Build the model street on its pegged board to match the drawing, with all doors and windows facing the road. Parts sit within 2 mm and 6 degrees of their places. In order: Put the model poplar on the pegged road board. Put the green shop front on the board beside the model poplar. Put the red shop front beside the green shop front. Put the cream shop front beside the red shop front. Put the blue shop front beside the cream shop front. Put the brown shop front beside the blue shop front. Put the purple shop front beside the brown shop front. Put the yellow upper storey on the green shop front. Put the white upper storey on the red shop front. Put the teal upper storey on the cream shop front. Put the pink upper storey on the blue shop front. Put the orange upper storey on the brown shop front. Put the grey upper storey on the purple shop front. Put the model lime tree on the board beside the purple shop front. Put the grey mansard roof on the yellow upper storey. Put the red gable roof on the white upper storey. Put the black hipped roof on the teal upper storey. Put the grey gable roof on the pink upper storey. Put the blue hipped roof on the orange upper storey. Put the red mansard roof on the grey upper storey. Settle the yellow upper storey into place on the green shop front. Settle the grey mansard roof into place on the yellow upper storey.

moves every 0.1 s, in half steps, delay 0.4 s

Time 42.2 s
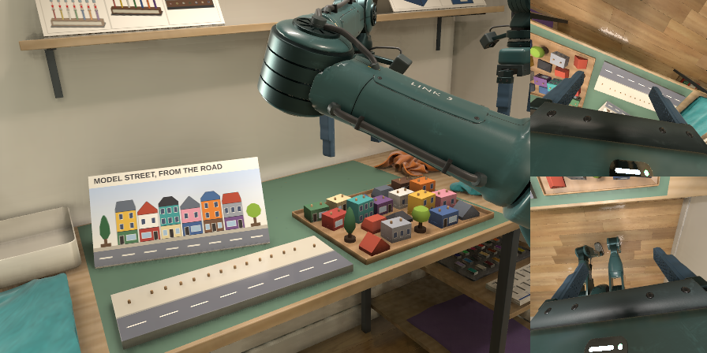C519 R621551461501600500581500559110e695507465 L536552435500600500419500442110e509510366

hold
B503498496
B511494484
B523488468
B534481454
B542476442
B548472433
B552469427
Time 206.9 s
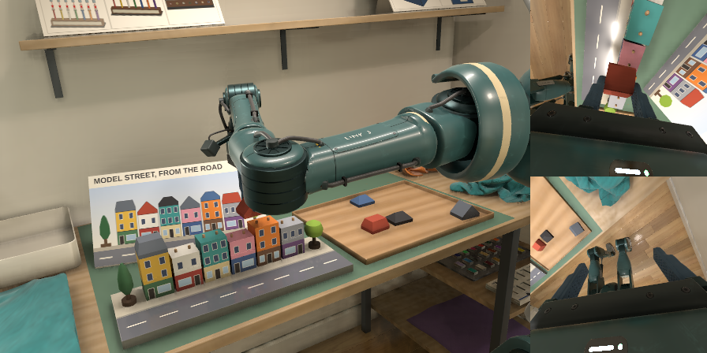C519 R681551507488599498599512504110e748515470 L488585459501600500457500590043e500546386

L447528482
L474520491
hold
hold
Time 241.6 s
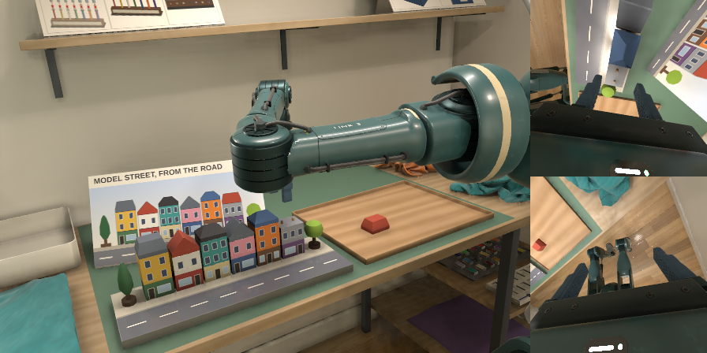C519 R681551507488599498599512504110e748515470 L505587472500600499457501590055e496542398

Re498500501 L594544548502496499500e505486594
L593544549e512488603
L593544549503498500500e521492606
L594546548502498499500e529502610
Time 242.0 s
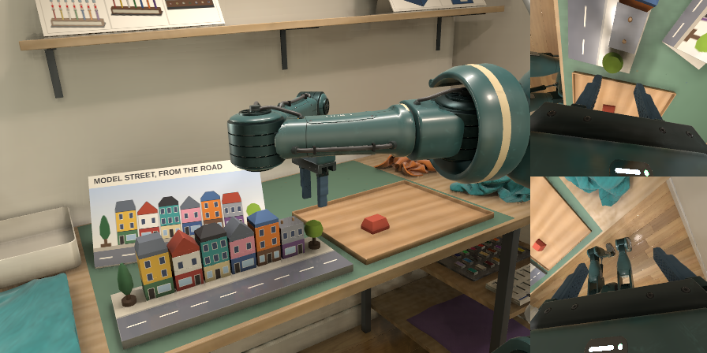C519 R681551507488599498599512504110e748515470 L525596483500600499455500589055e494539412

L589544548502496499500e537506603
L586542544e540508598
L568534536
L552526526
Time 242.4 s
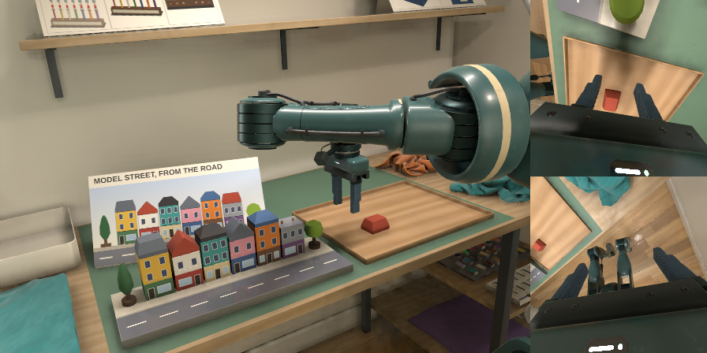C519 R681551507488599498599512504110e748516470 L544606492499600500454500589055e496537433

L525520513
hold
hold
hold
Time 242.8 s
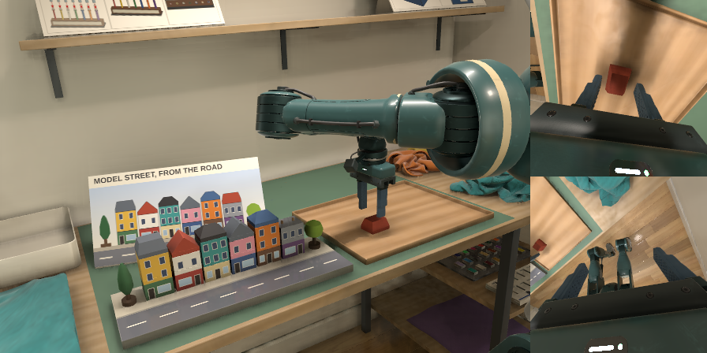C519 R681551508488599498599512504110e748514470 L559612500500600500452500588055e504539453

L497512500
L496526501
L497538500
L498538501
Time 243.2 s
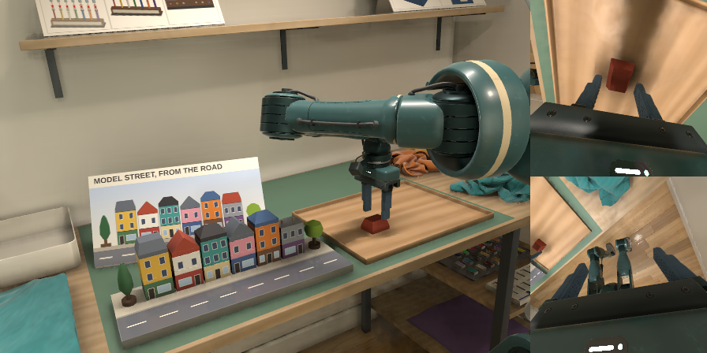C519 R681551507488599498599512504110e749515470 L562615502500600500452500588055e506540456

L500534500
L500524500501500502500
L502514499
L500504500
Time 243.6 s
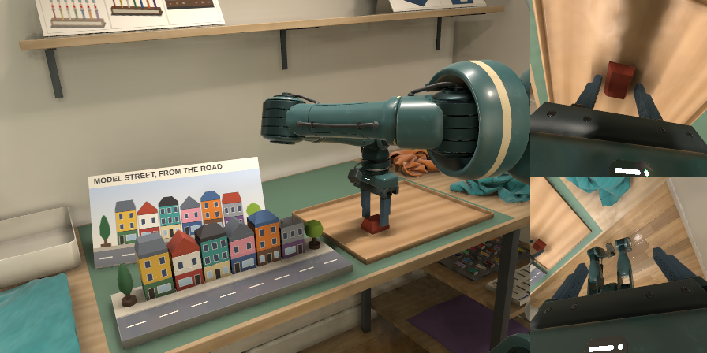C519 R681551507488599498599512504110e749515470 L562621502500600500452500588055e506542457

hold
L500502500500500500460
L500502500500500500460
L498502501500500500460
